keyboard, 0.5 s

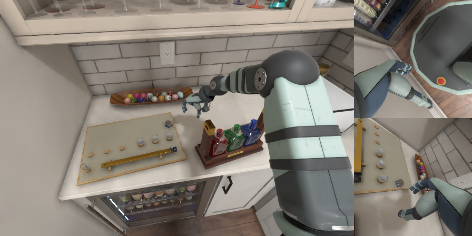R 65 491 522, 0 100 0, -80 0 60, 56, tips 12 5 104, 20 73 105, 5 73 105, -8 34 55. L -176 1082 -157, 16 79 -59, 21 -61 -77, 81, tips 13 10 103, 18 -89 104, 3 -89 105, -11 -90 102. Base. Head -15 45. Camera 1562, 0 71 71, 100 0 0

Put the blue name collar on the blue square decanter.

R> a81 f47 w44 i2 e18 l2
